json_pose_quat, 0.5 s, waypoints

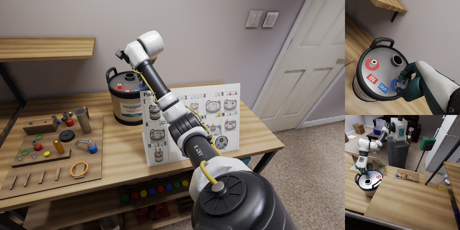R 549 -578 222, 0 -7 -100, 84 -54 4, 20, tips 15 29 124, 23 65 125, 6 64 125, -9 39 66, -22 40 59. Base. Head -56 38. Camera 83 -77 609, 38 -65 -65, -83 -56 7
{"arm": {"position": [0.549, -0.578, 0.222], "rotation": [0.030, 0.877, 0.479, -0.015], "gripper": 0.020, "thumb": [0.015, 0.029, 0.124], "index": [0.023, 0.065, 0.125], "middle": [0.006, 0.064, 0.125], "ring": [-0.009, 0.039, 0.066], "little": [-0.022, 0.040, 0.059]}, "base": [0.000, 0.000, 0.000], "head": [-0.979, 0.663]}

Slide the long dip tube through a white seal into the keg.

{"arm": {"position": [0.553, -0.580, 0.245], "gripper": 0.021, "index": [0.024, 0.065, 0.125], "middle": [0.006, 0.065, 0.126], "little": [-0.021, 0.039, 0.059]}, "base": [0.001, 0.000, 0.000]}
